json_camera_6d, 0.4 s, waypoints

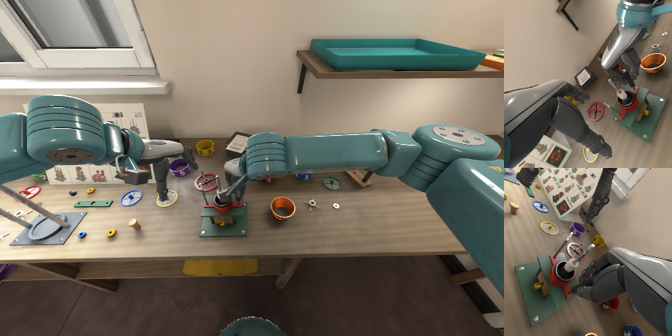R -41 64 481, 0 72 69, -51 -60 62, 6, tips 15 34 125, 25 55 126, 6 56 125. L -181 27 418, 0 71 71, -37 66 -66, 96, tips 15 9 124, 24 -101 126, 7 -103 126. Base. Head 0 45. Camera 524, 0 -71 -71
{"right": {"position": [-0.041, 0.064, 0.481], "rotation": [-0.862, 0.351, -0.366, -0.507, -0.599, 0.620], "gripper": 0.006, "thumb": [0.015, 0.034, 0.125], "index": [0.025, 0.055, 0.126], "middle": [0.006, 0.056, 0.125]}, "left": {"position": [-0.181, 0.027, 0.418], "rotation": [0.930, 0.260, -0.261, -0.369, 0.657, -0.657], "gripper": 0.096, "thumb": [0.015, 0.009, 0.124], "index": [0.024, -0.101, 0.126], "middle": [0.007, -0.103, 0.126]}, "base": [0.000, 0.000, 0.000], "head": [0.001, 0.785]}

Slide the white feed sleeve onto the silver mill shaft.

{"right": {"position": [-0.041, 0.080, 0.496], "rotation": [-0.861, 0.351, -0.367, -0.508, -0.599, 0.619], "gripper": 0.000, "thumb": [0.015, 0.036, 0.125], "index": [0.024, 0.053, 0.126], "middle": [0.006, 0.055, 0.125]}, "left": {"position": [-0.181, 0.027, 0.418], "rotation": [0.930, 0.260, -0.261, -0.369, 0.657, -0.657], "gripper": 0.096, "thumb": [0.015, 0.009, 0.124], "index": [0.024, -0.103, 0.126], "middle": [0.007, -0.103, 0.125]}, "base": [0.000, 0.000, 0.000], "head": [0.001, 0.785]}
